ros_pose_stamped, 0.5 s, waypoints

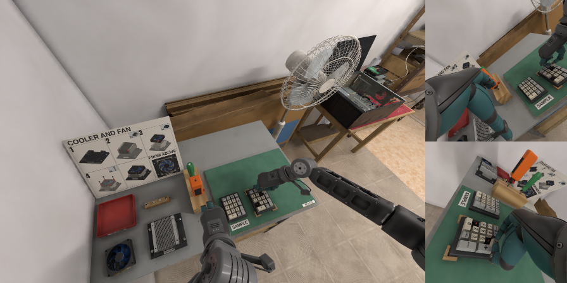R 449 -303 51, 0 -1 -100, 26 97 -1, 3, tips 17 33 107, 18 58 108, 7 44 63, -10 42 56. L 314 -53 248, 0 0 -100, -100 0 0, 96, tips 15 12 123, 21 -106 124, 4 -106 125, -13 -107 122. Base. Camera 231 -17 799, 57 -14 -81, -23 -97 0
right_pose: {position: {x: 0.4488, y: -0.3029, z: 0.0514}, orientation: {x: 0.132, y: 0.991, z: -0.004, w: 0.002}}
right_gripper: {position: 0.0033}
right_thumb: {thumb_x: 0.0174, thumb_y: 0.0328, thumb_z: 0.1069}
right_index: {index_x: 0.0182, index_y: 0.0582, index_z: 0.1084}
right_middle: {middle_x: 0.0066, middle_y: 0.0441, middle_z: 0.0627}
right_ring: {ring_x: -0.0100, ring_y: 0.0425, ring_z: 0.0560}
left_pose: {position: {x: 0.3136, y: -0.0526, z: 0.2476}, orientation: {x: -0.707, y: 0.707, z: 0.000, w: 0.000}}
left_gripper: {position: 0.0960}
left_thumb: {thumb_x: 0.0150, thumb_y: 0.0120, thumb_z: 0.1231}
left_index: {index_x: 0.0211, index_y: -0.1056, index_z: 0.1242}
left_middle: {middle_x: 0.0040, middle_y: -0.1062, middle_z: 0.1253}
left_ring: {ring_x: -0.0126, ring_y: -0.1069, ring_z: 0.1215}
base: {forward: 0.0000, left: 0.0000, turn_left: 0.000}

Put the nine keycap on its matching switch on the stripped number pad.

right_pose: {position: {x: 0.4393, y: -0.2921, z: 0.0483}, orientation: {x: -0.043, y: 0.999, z: -0.005, w: 0.001}}
right_gripper: {position: 0.0000}
right_thumb: {thumb_x: 0.0175, thumb_y: 0.0377, thumb_z: 0.1044}
right_index: {index_x: 0.0192, index_y: 0.0526, index_z: 0.1061}
right_middle: {middle_x: 0.0066, middle_y: 0.0441, middle_z: 0.0626}
right_ring: {ring_x: -0.0100, ring_y: 0.0425, ring_z: 0.0559}
left_pose: {position: {x: 0.3137, y: -0.0525, z: 0.2477}, orientation: {x: -0.707, y: 0.707, z: 0.000, w: 0.000}}
